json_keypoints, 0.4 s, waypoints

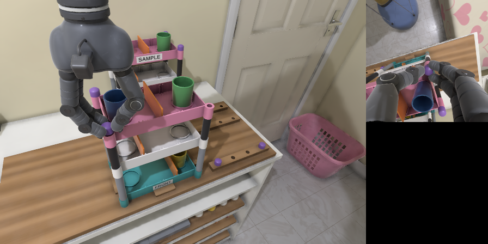R 672 -23 309, -3 3 -100, 67 74 0, 6, tips 0 -16 176, 15 12 177, -15 14 178. Base. Camera 383 116 577, 48 -58 -66, -74 -67 6
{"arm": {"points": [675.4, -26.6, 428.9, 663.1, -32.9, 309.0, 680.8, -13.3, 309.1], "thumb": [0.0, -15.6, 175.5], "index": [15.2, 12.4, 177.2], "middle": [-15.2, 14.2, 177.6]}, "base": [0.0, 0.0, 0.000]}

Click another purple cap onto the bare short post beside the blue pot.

{"arm": {"points": [675.3, -25.8, 426.9, 665.3, -30.5, 307.0, 678.6, -15.6, 307.0], "thumb": [0.0, 6.9, 164.5], "index": [15.2, -4.1, 169.7], "middle": [-15.2, -6.4, 168.0]}, "base": [0.1, 0.1, 0.001]}
